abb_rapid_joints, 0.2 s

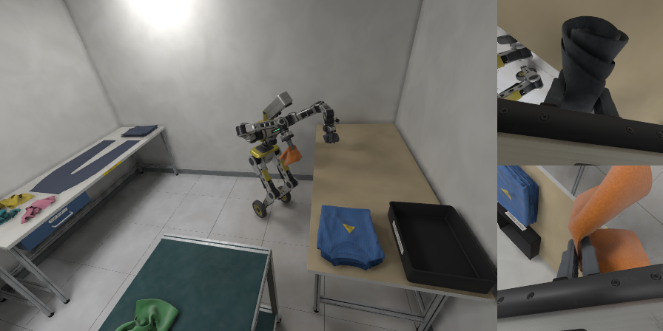R joints 138 41 -110 115 -89 79 -13, 467 -159 1066, 61 -6 -79, -79 9 -61, 8. L joints 121 33 -107 76 -67 95 110, 514 195 1017, 5 -1 -100, 94 -35 5, 35. Torso joints 299. Base. Camera 1564 -1198 1913, -73 43 -54, 57 81 -13
T_ROB_R: MoveAbsJ [138.2,41.2,-109.6,114.7,-89.0,78.8,-12.7], vmax, fine, tool0;
T_ROB_R: g_MoveTo 7.6;
T_ROB_L: MoveAbsJ [121.1,33.1,-106.9,76.0,-66.8,94.5,110.3], vmax, fine, tool0;
T_ROB_L: g_MoveTo 35.1;
Set_torso [298.7];
Set_base [0.0,0.0,0.0];

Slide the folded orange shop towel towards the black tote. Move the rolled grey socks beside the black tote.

T_ROB_R: MoveAbsJ [138.2,41.2,-109.6,114.8,-89.0,78.8,-12.5], vmax, fine, tool0;
T_ROB_R: g_MoveTo 5.7;
T_ROB_L: g_MoveTo 34.8;
Set_base [0.0,0.0,-1.4];
